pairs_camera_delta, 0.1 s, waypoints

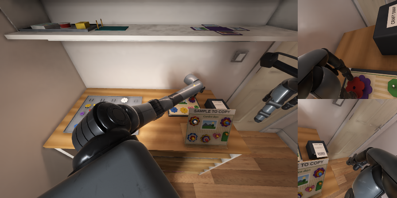R 360 29 305, 0 71 70, 81 -41 42, 96, tips 17 -13 122, 29 106 123, 6 107 125, -18 107 121. L 364 -21 831, -1 72 69, -75 45 -49, 12, tips 16 -26 124, 25 -64 125, 6 -45 63, -14 -42 56. Base. Head 54 44. Camera 624, 0 -71 -70

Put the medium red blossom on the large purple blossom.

R: position x=-1 y=+0 z=+0 | L: position x=+6 y=+3 z=+4 rotation rx=+0.2 ry=+0.6 rz=-0.2 grip=-12 thumb thumb_x=+1 thumb_y=-9 thumb_z=-2 index index_x=-1 index_y=+9 index_z=-3 middle middle_x=+0 middle_y=+0 middle_z=+0 ring ring_x=+0 ring_y=+1 ring_z=+1 | base forward=+0 left=+0 turn_left=+0.0 | head pan=-0.2 tilt=+0.0
